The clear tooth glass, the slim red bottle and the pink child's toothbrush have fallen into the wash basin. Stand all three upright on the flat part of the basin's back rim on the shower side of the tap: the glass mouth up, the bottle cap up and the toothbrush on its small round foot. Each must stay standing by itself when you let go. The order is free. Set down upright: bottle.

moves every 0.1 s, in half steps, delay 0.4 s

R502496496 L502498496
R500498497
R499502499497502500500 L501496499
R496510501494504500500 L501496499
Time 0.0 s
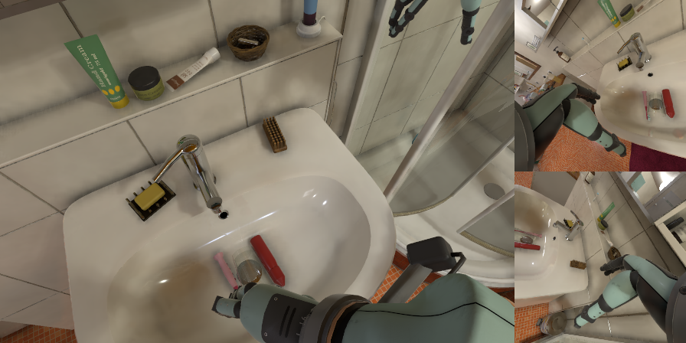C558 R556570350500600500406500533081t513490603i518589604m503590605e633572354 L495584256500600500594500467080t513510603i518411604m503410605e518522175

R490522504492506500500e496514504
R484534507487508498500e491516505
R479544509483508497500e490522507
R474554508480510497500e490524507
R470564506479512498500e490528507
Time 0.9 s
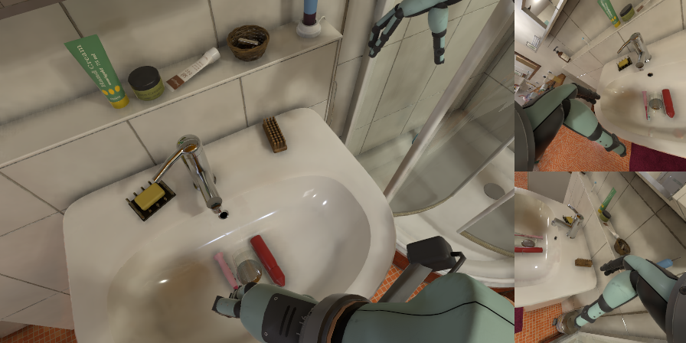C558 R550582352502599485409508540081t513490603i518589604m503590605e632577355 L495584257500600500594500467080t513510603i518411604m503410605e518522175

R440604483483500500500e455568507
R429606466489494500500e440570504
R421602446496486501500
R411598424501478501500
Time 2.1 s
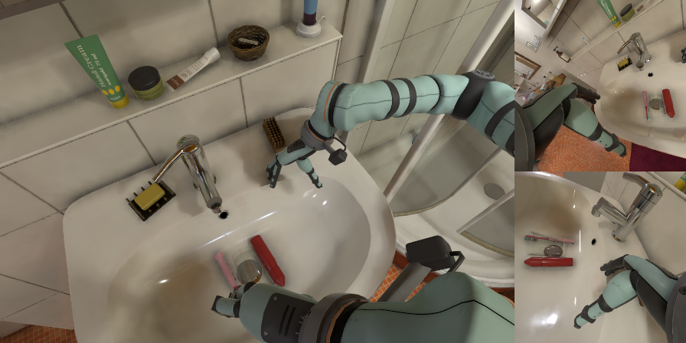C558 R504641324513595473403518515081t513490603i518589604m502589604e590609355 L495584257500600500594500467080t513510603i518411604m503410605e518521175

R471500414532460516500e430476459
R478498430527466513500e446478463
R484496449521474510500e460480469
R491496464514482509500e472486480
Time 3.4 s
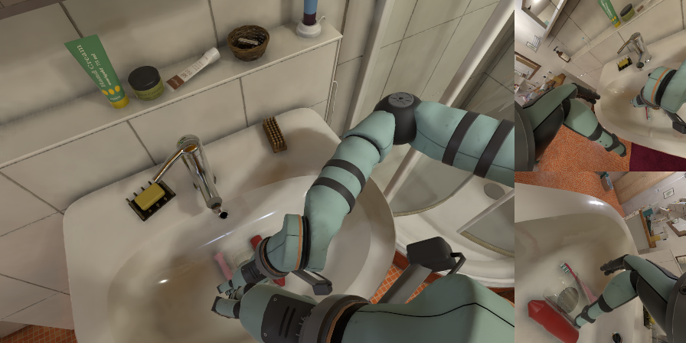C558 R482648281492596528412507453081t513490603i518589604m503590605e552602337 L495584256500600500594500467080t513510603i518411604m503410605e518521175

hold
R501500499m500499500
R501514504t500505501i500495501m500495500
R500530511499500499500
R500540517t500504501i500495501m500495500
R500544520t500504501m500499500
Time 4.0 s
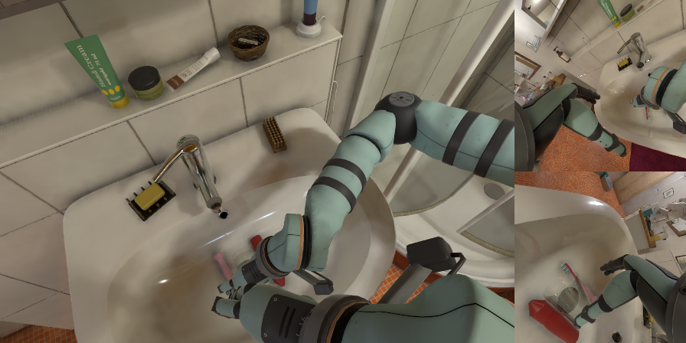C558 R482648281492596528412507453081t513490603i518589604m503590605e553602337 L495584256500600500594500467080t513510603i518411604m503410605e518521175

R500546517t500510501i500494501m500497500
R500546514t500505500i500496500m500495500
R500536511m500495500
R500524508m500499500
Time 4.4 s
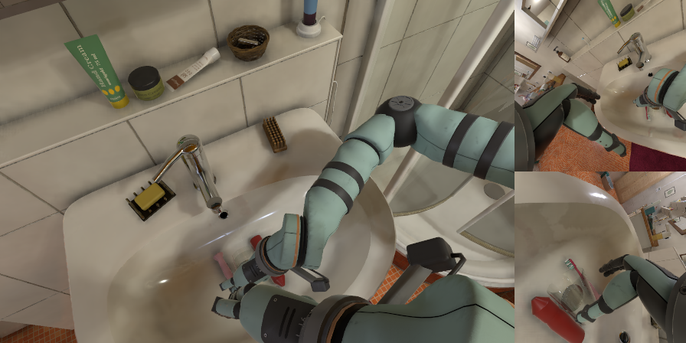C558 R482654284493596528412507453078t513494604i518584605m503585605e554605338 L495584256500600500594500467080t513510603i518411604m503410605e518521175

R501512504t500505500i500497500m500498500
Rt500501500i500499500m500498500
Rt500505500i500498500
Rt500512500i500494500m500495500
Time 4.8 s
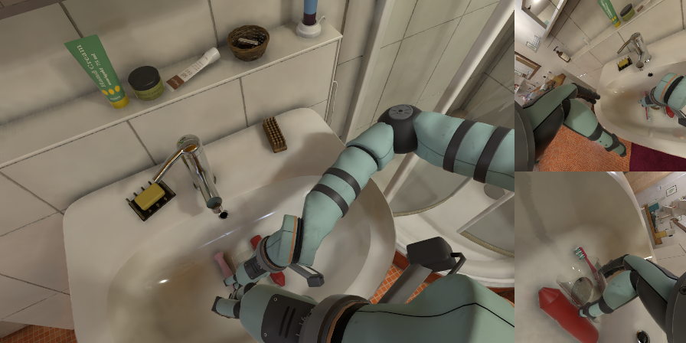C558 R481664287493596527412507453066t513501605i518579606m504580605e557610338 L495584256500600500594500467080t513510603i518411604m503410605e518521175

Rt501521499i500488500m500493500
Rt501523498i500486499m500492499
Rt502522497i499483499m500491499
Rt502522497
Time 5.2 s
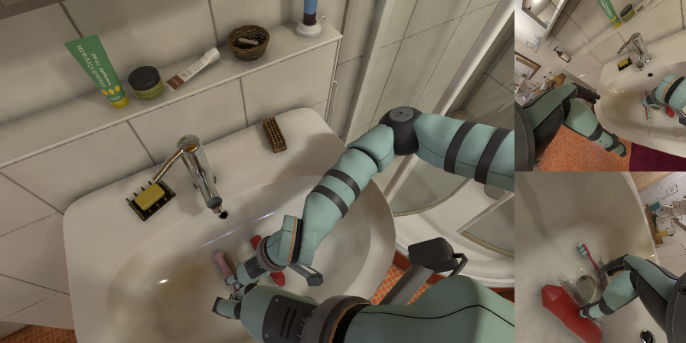C558 R481666288493596528412507453064t513501605i518577606m504578605e557611338 L495584256500600500594500467080t513510603i518411604m503410605e518521175

R503498500
R503482500i500483499
R503464497
R504442493
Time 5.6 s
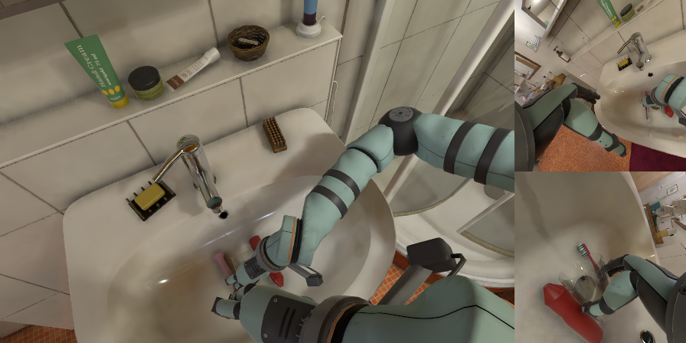C558 R481666288494596528412508453056t512507605i518575605m504574605e557611338 L495584256500600500594500467080t513510603i518411604m503410605e518522175

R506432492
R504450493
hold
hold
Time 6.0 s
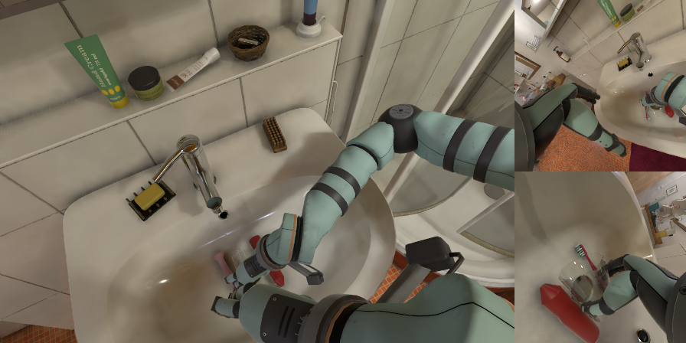C558 R481663288493596528412507453055t513507604i518574605m503574605e557610338 L495584256500600500594500467080t513510603i518411604m503410605e518522175

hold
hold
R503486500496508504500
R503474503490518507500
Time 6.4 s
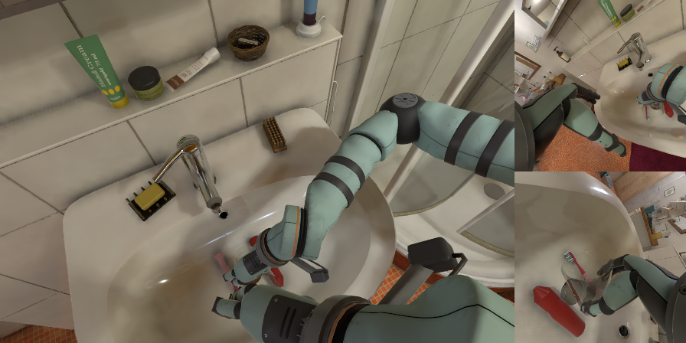C558 R482653287493596528412507453053t513507604i518574605m503571605e556605339 L495584256500600500594500467080t513510603i518411604m503410605e518521175

R503468506486524508500
R503464509483528511500
R504464513483532511500
R505466514483532511500
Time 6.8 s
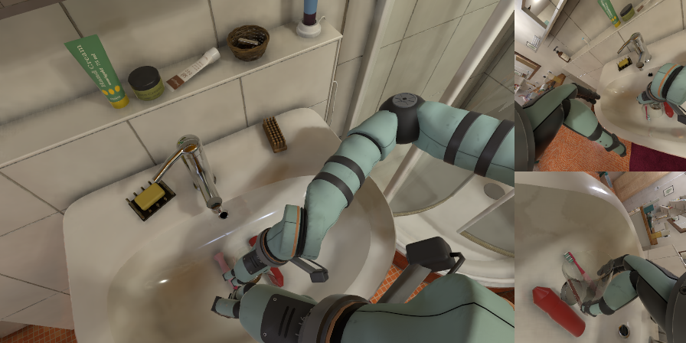C558 R482653287493596526411506455053t513507604i518574605m503571605e556605340 L495584256500600500594500467080t513510603i518411604m503410605e518521175

R505466517483532514500
R508468520483532514500
R509470521483530511500
R509472524483530511500t500522497m501496500
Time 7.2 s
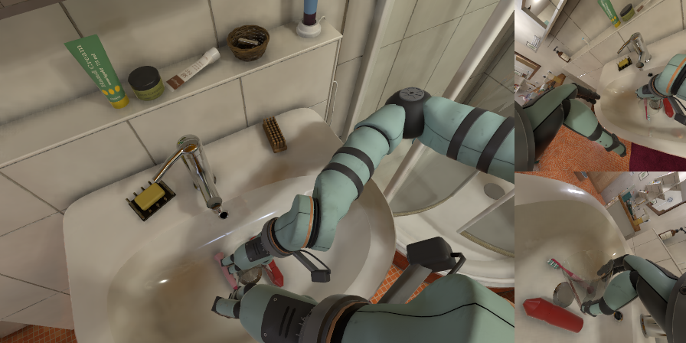C558 R482646289490598516403494475053t513507604i518574605m503571605e559604342 L495584256500600500594500467080t513510603i518411604m503410605e518521175

R509474527483530511500
R509474530484532512500e521498513
R511476529484532512500
R511478531481530512500
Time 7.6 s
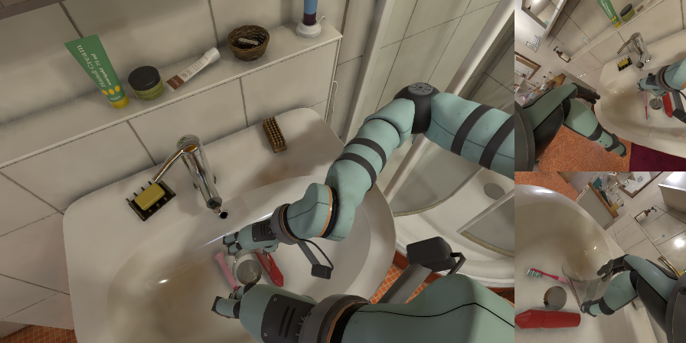C558 R483640293483598506401483500053t513507604i518574605m503571605e564605346 L495584256500600500594500467080t513510603i518411604m503410605e518521175

R511480534481530512500
R512482536483532511500
R512484536483532511500
R510484537484532512500t503521497
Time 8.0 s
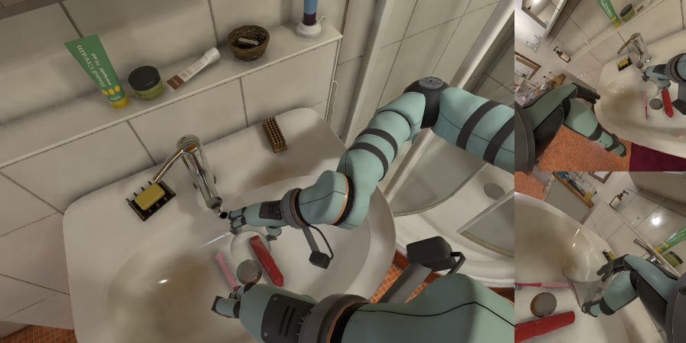C558 R485635299475597498406476526053t512507604i519574605m504572605e569605348 L495584256500600500594500467080t513510603i518411604m503410605e518521175

R510484537484532512500
R510486537483530511500
R509488538483530511500
R509488538484532512500
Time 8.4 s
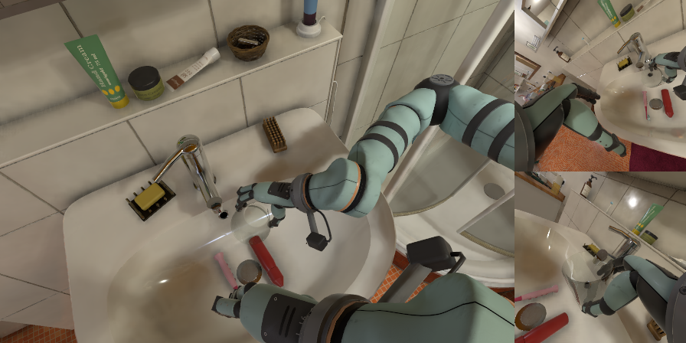C558 R487631308465593491418474551053t511507604i519574605m504572605e575606351 L495584256500600500594500467080t513510603i518411604m503410605e518521175

R509490538484532512500e514504503
R506490538483532514500
R505492540483532511500
R503494538483532511500
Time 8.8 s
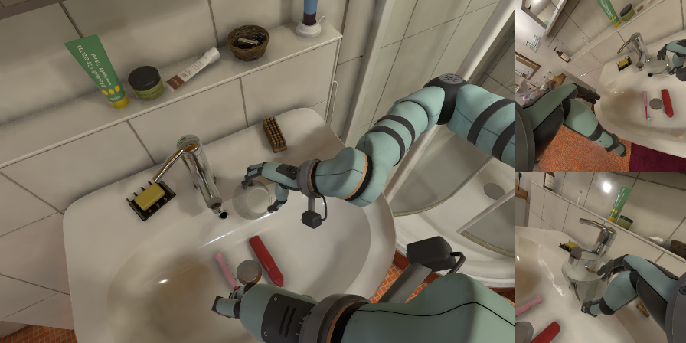C558 R488629316454588489435476572053t512507604i519574605m504572605e580608353 L495584256500600500594500467080t513510603i518411604m503410605e518521175

R502494537484532512500
R501494535484530512500
R501496535483530511500t503521497i498483498m500495499
R498496535483532511500e493538484
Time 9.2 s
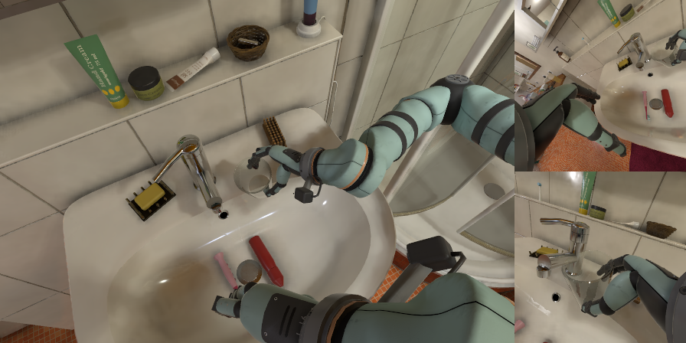C558 R489627326444582490457482588053t512507604i519574605m504572605e583609353 L495584256500600500594500467080t513510603i518411604m503410605e518521175

R492496541484532512500e489552474
R485500548486528511500e487550471
R466502560491518508500e481534474
R449506568e475510485
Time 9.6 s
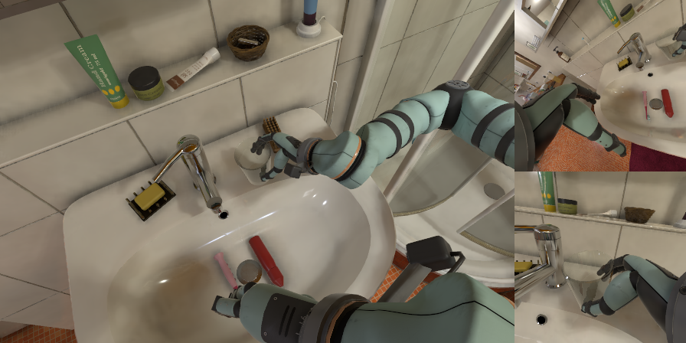C558 R489627334435575493480491598053t512507604i518574605m504572605e584612352 L495584257500600500594500467080t513510603i518411604m503410605e518521175

R444506554e466492491
R448504533e463488491
R470500515
hold
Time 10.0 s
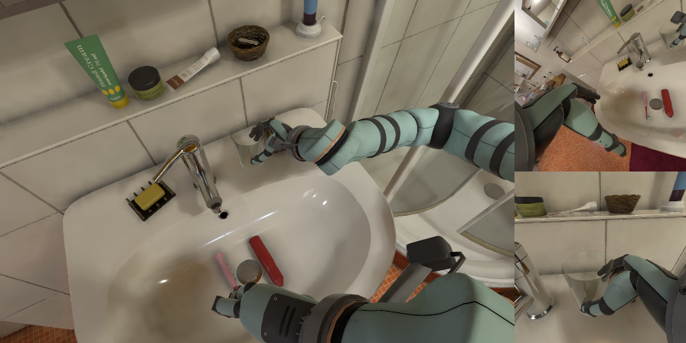C558 R484628346428570499500502600053t513507604i517574605m503571605e582622347 L495584256500600500594500467080t513510603i518411604m503410605e518521175

hold
hold
hold
hold
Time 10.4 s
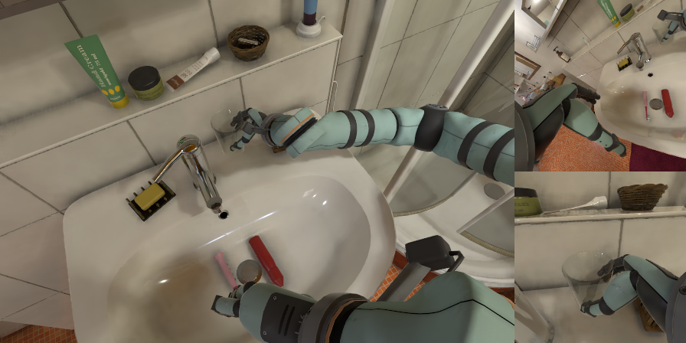C558 R474630355428570499501502600053t513507604i517574605m503571605e576620346 L495584257500600500594500467080t513510603i518411604m503410605e518521175

R499494496
hold
R502494496
hold
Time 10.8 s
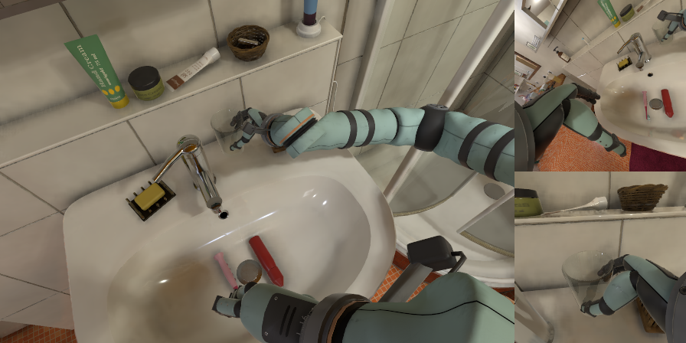C558 R474630355428569499500501600053t513507604i517574605m503571605e576620346 L495584257500600500594500467080t513510603i518411604m503410605e518521175

hold
R502504496500500497500t501522497i499484499m501496500
R502512496500498497500
R502510496
R502506496t501517499i499488500m501497500
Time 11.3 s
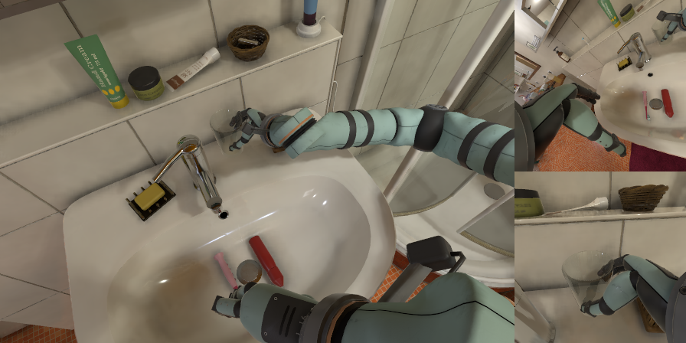C558 R474630355428569499500501600053t513507604i517574605m503571605e576620346 L495584256500600500594500467080t513510603i518411604m503410605e518521175

R502504496t501506500i500496500m500499500
R501502499t500499500i500501500m500501500
Rt500499500i500501500m500501500
Rt500498500i500502500m500502500
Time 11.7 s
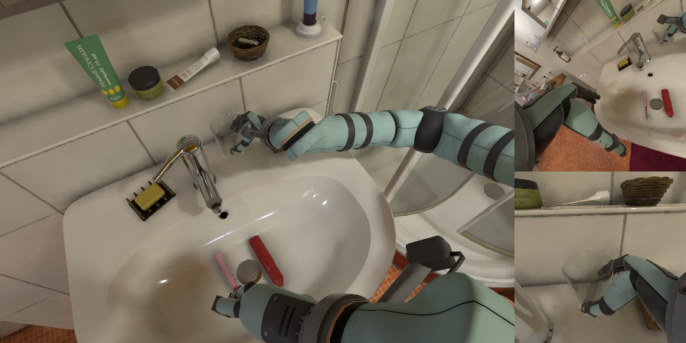C558 R474633355429570499499501600053t512507604i517574605m503571605e576621345 L495584257500600500594500467080t513510603i518411604m503410605e518521175

Rt500498500i500502500m500503500
Rt500494500i500505500m500506500
Rt500491500i500508500m500509500
Rt500493500i500505500
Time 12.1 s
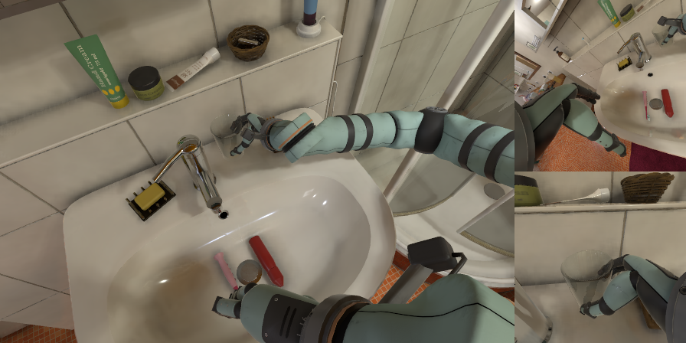C558 R474634355429570499499501600057t513505604i518576605m503572605e576621345 L495584256500600500594500467080t513510603i518411604m503410605e518521175

Ri500501500
R504494496
R513482496
R524468499
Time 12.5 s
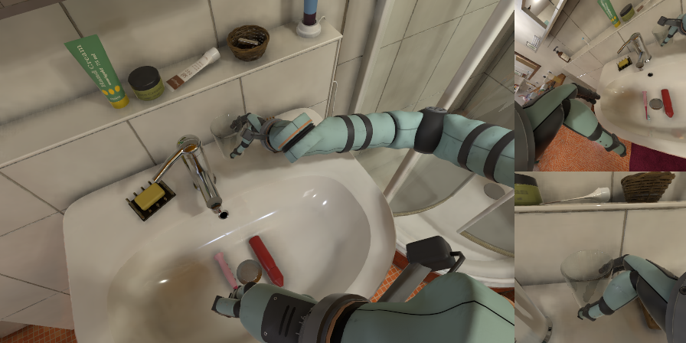C558 R474634355429570499499501600072t513497605i518583605m503580605e576621345 L495584256500600500594500467080t513510603i518411604m503410605e518521175

R537456498504496499500
R548448495507492496500e532476525
R553446491512482492500
R553448486517474489500t500503500i500497500m500497500
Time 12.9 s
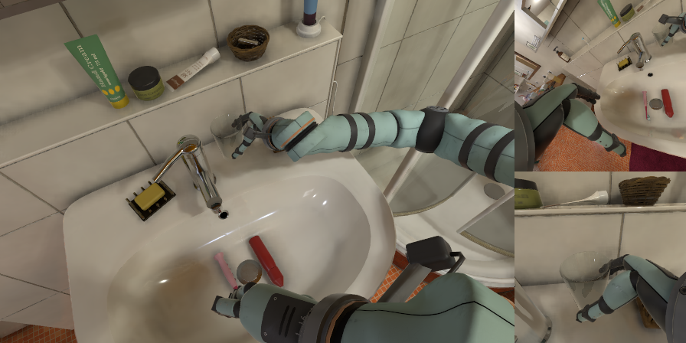C558 R475632354429570499499501600074t513495604i518583605m503582605e577621345 L495584256500600500594500467080t513510603i518411604m503410605e518521175

R549456478520472489500t500509500i500491500m500491500
R542466471521470488500t500512500i500488500m500488500
R536474465521470488500t500506500i500498500m500497500
R531482462520470486500t500506500i500496500m500498500
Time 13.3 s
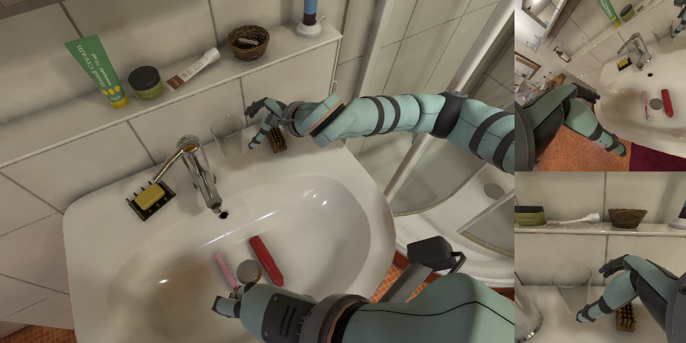C558 R486621353432573497490494599074t513496604i518582605m503582605e584616351 L495584256500600500594500467080t513510603i518411604m503410605e518521175

R525490460519470488500t500501500m500498500
R521496455520468489500t500502500i500498500m500499500
R517504451520470489500t500511499i500494500m500495500
R512510449520470489500t500501500i500499500m500499500
